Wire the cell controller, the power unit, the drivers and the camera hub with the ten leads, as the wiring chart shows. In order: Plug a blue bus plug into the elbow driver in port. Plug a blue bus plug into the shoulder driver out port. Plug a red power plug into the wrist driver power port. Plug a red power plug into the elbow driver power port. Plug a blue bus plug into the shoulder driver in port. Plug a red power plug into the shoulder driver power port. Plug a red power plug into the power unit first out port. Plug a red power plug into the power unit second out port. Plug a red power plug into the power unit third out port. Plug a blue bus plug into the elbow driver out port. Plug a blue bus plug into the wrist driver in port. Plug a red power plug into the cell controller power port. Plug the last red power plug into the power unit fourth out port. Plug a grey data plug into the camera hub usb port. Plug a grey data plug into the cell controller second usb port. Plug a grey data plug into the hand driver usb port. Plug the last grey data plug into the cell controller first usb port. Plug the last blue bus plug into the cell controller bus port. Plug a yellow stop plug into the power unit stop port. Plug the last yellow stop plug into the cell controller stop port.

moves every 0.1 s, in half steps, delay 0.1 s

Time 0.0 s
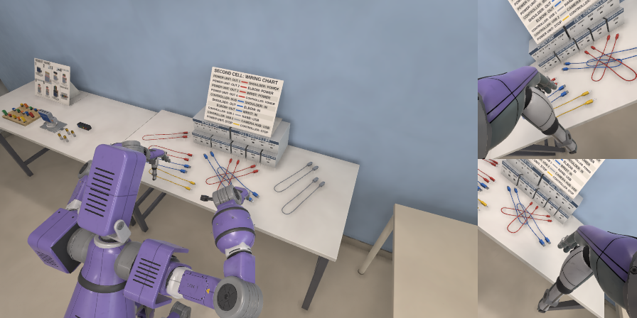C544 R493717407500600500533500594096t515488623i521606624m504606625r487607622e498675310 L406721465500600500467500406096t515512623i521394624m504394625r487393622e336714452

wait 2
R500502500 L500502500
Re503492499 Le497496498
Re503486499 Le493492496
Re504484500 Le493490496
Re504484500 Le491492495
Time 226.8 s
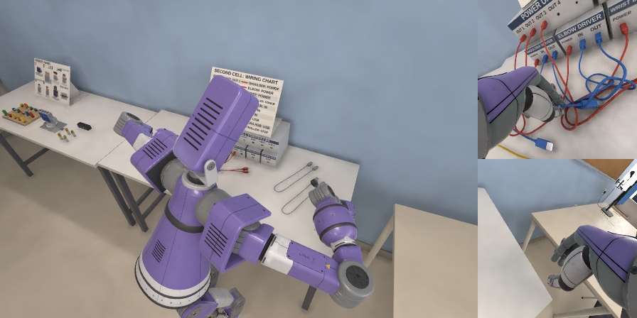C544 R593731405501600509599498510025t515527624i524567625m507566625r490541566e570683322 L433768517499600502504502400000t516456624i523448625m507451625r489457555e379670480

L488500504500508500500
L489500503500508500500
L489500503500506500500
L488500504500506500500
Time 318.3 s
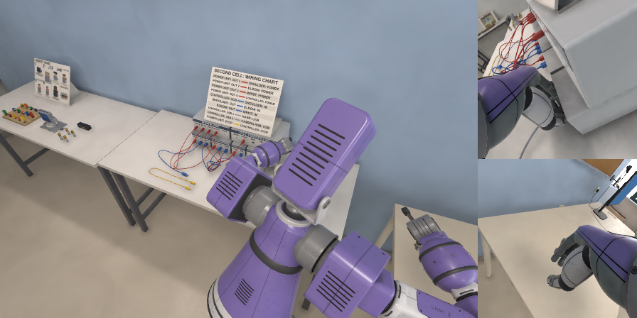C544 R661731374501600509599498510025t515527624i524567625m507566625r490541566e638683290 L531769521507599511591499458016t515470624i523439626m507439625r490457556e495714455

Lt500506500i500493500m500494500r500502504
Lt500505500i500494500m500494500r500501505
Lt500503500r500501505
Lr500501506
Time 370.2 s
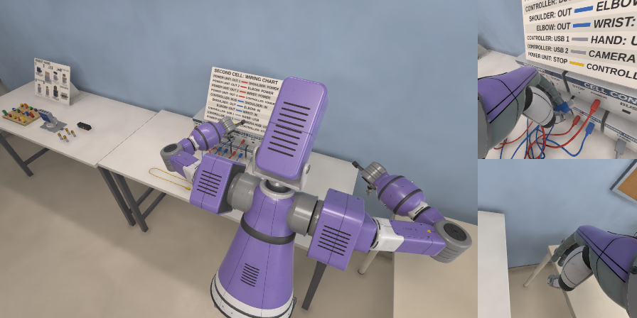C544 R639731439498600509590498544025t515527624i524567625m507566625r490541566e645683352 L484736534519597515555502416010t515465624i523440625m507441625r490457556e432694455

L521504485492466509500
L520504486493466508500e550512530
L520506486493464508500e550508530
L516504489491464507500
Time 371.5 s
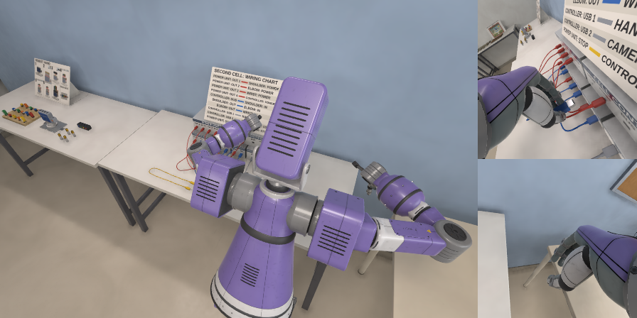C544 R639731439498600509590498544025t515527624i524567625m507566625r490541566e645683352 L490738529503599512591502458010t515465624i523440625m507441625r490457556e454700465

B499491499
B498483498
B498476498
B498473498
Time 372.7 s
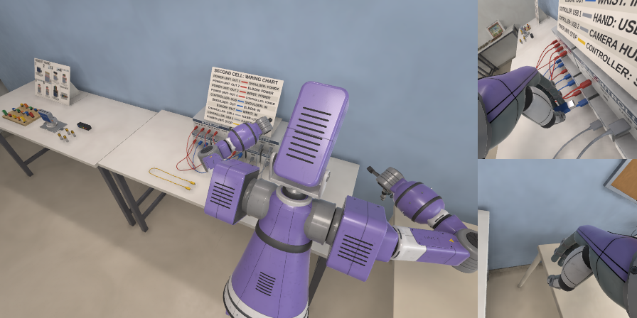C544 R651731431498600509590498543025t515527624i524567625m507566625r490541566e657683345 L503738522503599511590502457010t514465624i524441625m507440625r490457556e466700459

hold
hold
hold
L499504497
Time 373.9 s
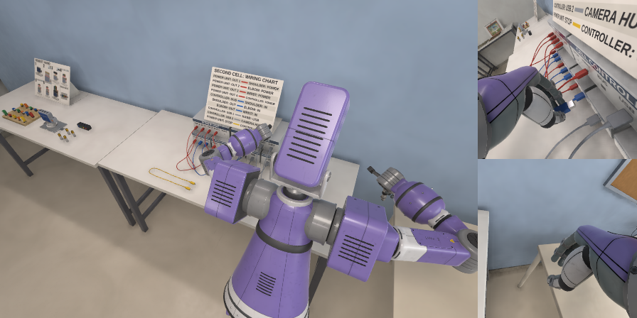C544 R651731431498600509590498543025t515527624i524567625m507566625r490541566e657683345 L503748522503599511590502457010t514465624i524441625m507440625r490457556e467704457

hold
L511500525501500498500
L521500547500500496500
L524500549t503481493i498508497
L519500542499500497500
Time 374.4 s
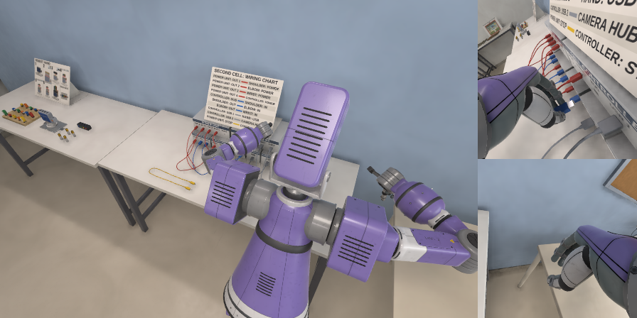C544 R651731431498600509590498543025t515527624i524567625m507566625r490541566e657683345 L506748529505599511590500457010t514465624i524441625m507440625r490457556e473703460

L514500532
L512498523
L512498519
L509500517
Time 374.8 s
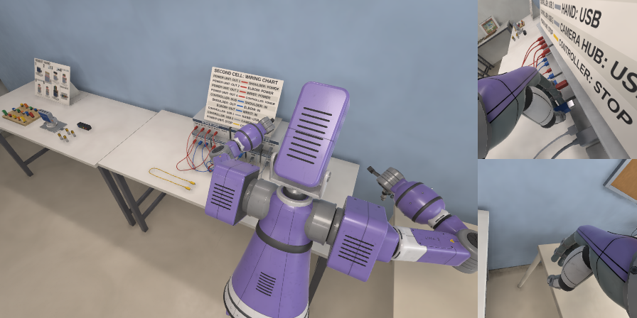C544 R651731431498600509590498543025t515527624i524567625m507566625r490541566e657683345 L509748535506599510590499457010t515465624i524441625m507440625r490457556e480702462

L506500510
hold
hold
hold
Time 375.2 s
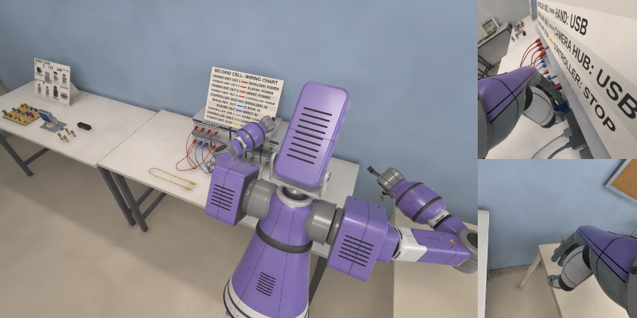C544 R651731431498600509590498543025t515527624i524567625m507566625r490541566e657683345 L509748537506599510590499457010t515465624i524440625m507441625r490457556e481702463

L504500505t504477491i498510496m498514493
L505500508t505471487i497513495m498517491
L507498511t505470486
L507498511t505469485i498515494m499517491
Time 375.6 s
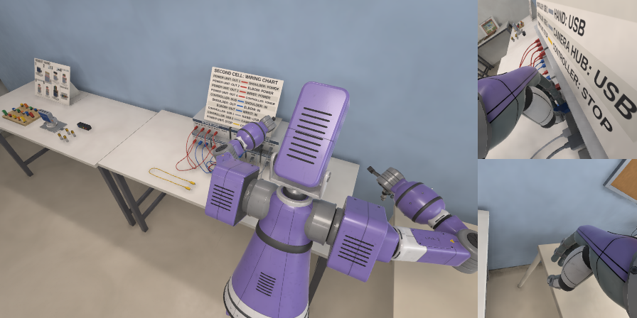C544 R651731431498600509590498543025t515527624i524567625m507566625r490541566e657683345 L510748537506599510590499457009t515465624i523441625m506441625r490457556e483701463

L509498512
L511498513
L512498512
L515498509t508469486
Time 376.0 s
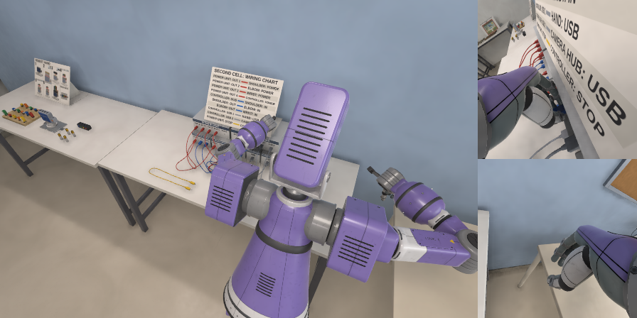C544 R650731431498600509590498543025t515527624i524567625m507566625r490541566e657683345 L510748539505599510591499457009t513465624i524441624m505441625r490457556e485701464

hold
L515498506
hold
L516498505
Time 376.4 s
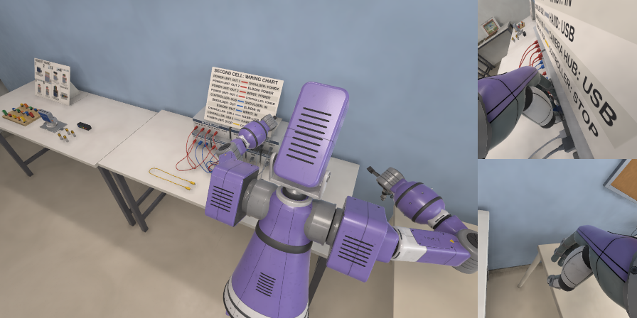C544 R650731431498600509590498543025t515527624i524567625m507566625r490541566e657683345 L511748539505599510591500458009t514465624i524441625m505441625r490457556e486701464

hold
hold
L506500501
L498500499
L497500498e482496499
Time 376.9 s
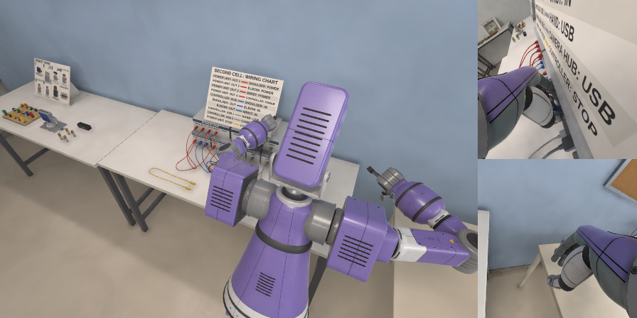C544 R651731431498600509590498543025t515527624i524567625m507566625r490541566e657683345 L511748539505599510590500457009t514465624i525441625m505441625r490457556e484701463

L498500496501502498500
L498500496
Lt506469486i496516494
hold
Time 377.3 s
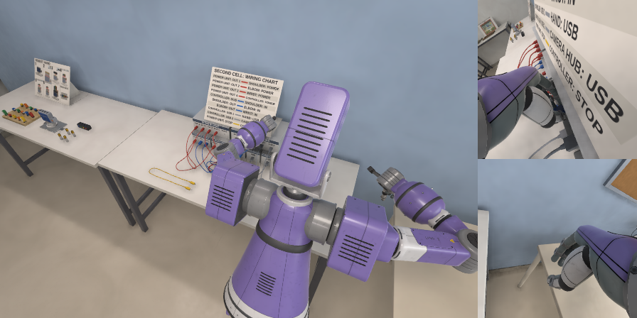C544 R651731431498600509590498543025t515527624i524567625m507566625r490541566e657683345 L511748539506599511590499456009t515465624i525441625m505441624r490457556e482701463

hold
Lt503484494i498508497m500509496
Lt500499500i501500500m500500501
Lt500501500i501499500m500499500
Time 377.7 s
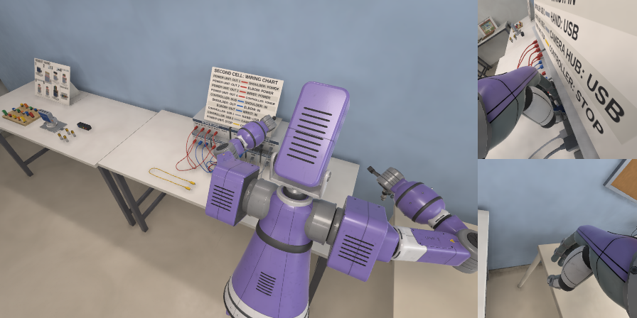C544 R651731431498600509590498543025t515527624i524567625m507566625r490541566e657683345 L511748539507599511590499456010t515466624i524440625m505441625r490457556e482701463

Lt500501500i501498500m500498500
Lt500501499i500498499m500498499
Lt500502499i500497499m500498499
Lt500507500i500494500m500494500r500502504
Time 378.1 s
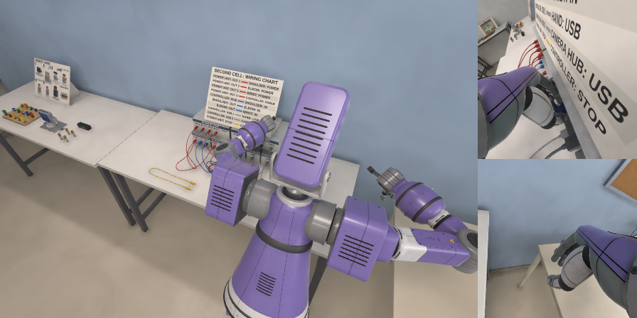C544 R651731431498600509590498543025t515527624i524567625m507566625r490541566e657683345 L510748538506599511590499456015t516468624i525438624m505438624r490457556e482701463

Lt499506501i499496501m501495501r500501505
Lt499504501r500501505
Lr500501505
L496492495500502500500r500501505
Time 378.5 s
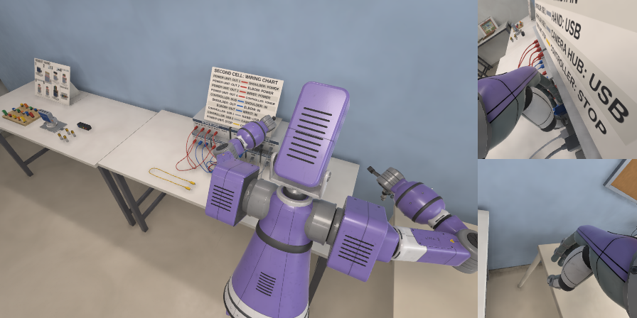C544 R651731431498600509590498543025t515527624i524567625m507566625r490541566e657683345 L510748538506599511590499457025t515474625i524433625m506434625r490458562e482701463

L489476484500504500500r500501504
L472460469500512500500
L450452459499524502500
L431460459499532502500
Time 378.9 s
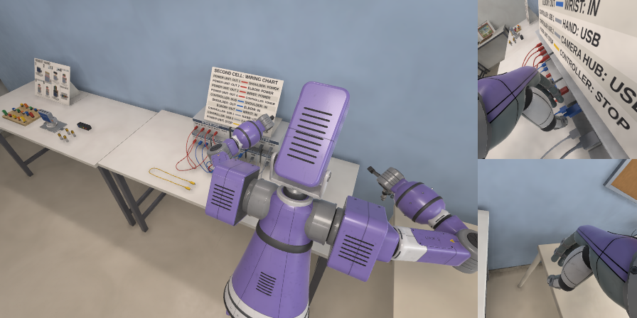C544 R651731431498600509590498543025t515527624i524567625m507566625r490541566e657683345 L505741532507599511585500448025t515474625i524434625m506434625r490459566e470700461

L422478470499536502500
L421496481499536502500
L418510489499536502500
L428520496499536502500
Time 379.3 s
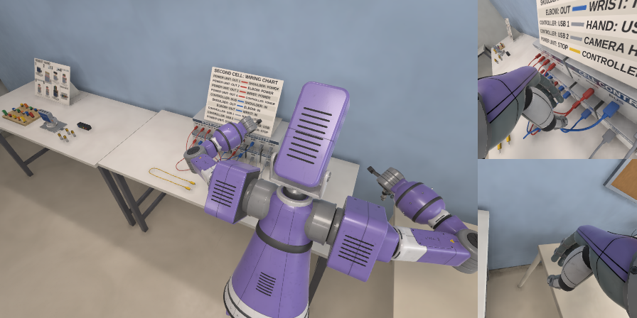C544 R651731431498600509590498543025t515527624i524567625m507566625r490541566e657683345 L488739528508599509569501428025t515474625i524434625m506434625r490459566e448695451

L436526502499536502500
L452524502502532501500
L469520500502524501500
L486512501500516500500
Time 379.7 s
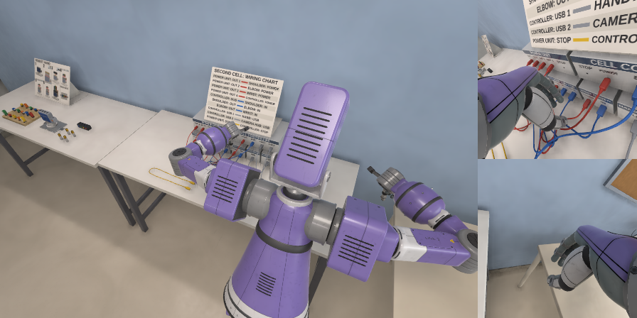C544 R651731431498600509590498543025t515527624i524567625m507566625r490541566e657683345 L478744528508599507551502414025t515474625i524434625m506434625r490459566e438690444

L495506501
hold
hold
hold
B496500500
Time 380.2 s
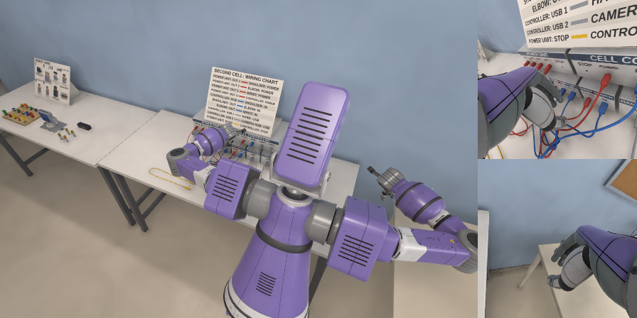C544 R651731431498600509590498543025t515527624i524567625m507566625r490541566e657683345 L477744528508599507548502412025t515474625i524434625m506434625r490459566e437690444

B483501500
B467502500
B455502500
B450502501
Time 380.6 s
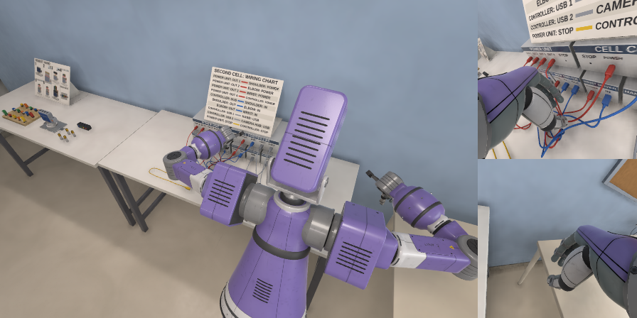C544 R645731421498600509590498543025t515527624i524567625m507566625r490541566e651683334 L471745518508599506548502412025t515474625i524434625m506434625r490459566e432690433

B453501501
B464501500
B482501500
hold
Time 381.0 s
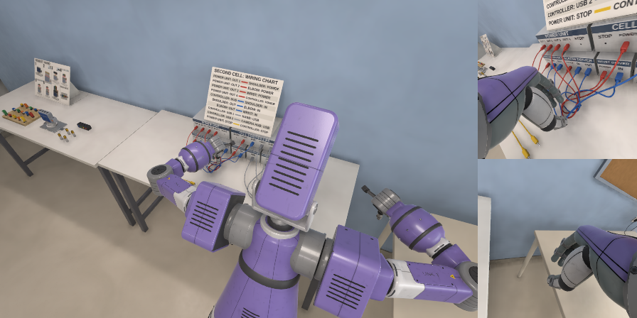C544 R637731406498600510590498543025t515527624i524567625m507566625r490541566e644683321 L463744502509599507548502412025t515474625i524434625m506434625r490459566e424690419

hold
hold
hold
hold
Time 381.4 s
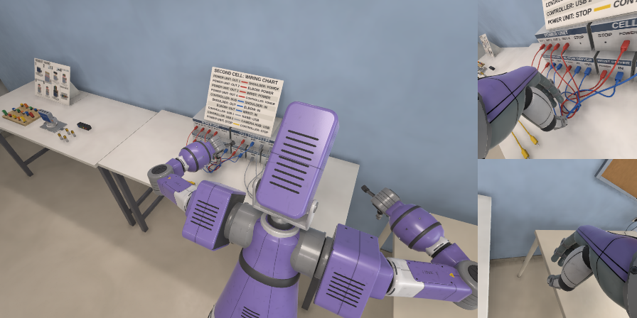C544 R638731408498600509590498544025t515527624i524567625m507566625r490541566e644683321 L464745504508599507548502412025t515474625i524434625m506434625r490459566e425690420

hold
hold
L497498510503510495500
L490494517504522489500
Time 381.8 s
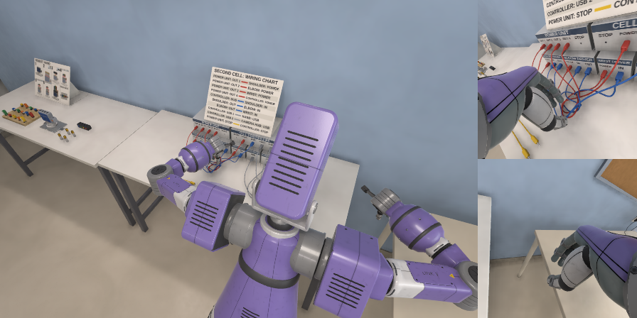C544 R638731407498600509590498544025t515527624i524567625m507566625r490541566e644683321 L464744505510599507546502411025t515474625i524434625m506434625r490459566e424689419

L482492526506528482500
L476490532508528479500
L471492534509528477500
L463494534507530476500
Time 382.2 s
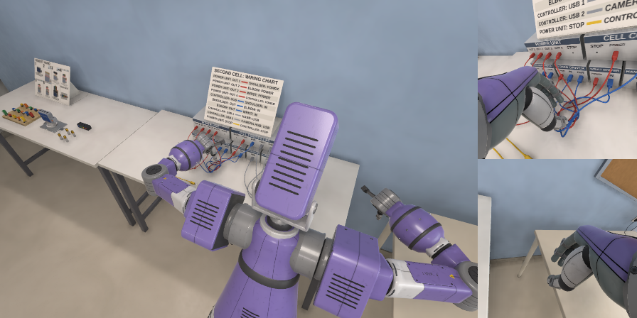C544 R638731407498600509590498544025t515527624i524567625m507566625r490541566e644683321 L460743511525596508527501404025t515474625i524434625m506434625r490459566e421686416

L449498528504530477500
L435504515504532481500
L420516494503534490500
L413528474502534501500
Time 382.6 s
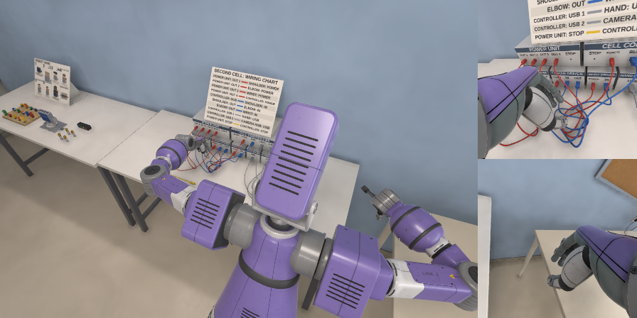C544 R638731407498600509590498544025t515527624i524567625m507566625r490541566e644683321 L447744513538592502504501400025t515474625i524434625m506434625r490459566e420686415

L414534456501534510500
L422538444502530515500
L423542438504528521500
L425546434505528524500
